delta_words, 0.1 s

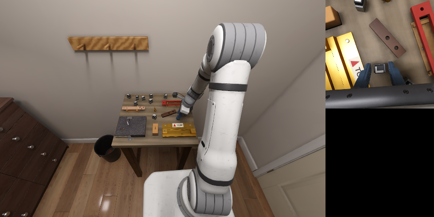R 104 639 512, -30 95 7, 23 0 97, 37. Camera 678, 0 75 66, 100 0 0

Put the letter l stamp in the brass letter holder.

R right 1 down 2 near 1 tipaway 0
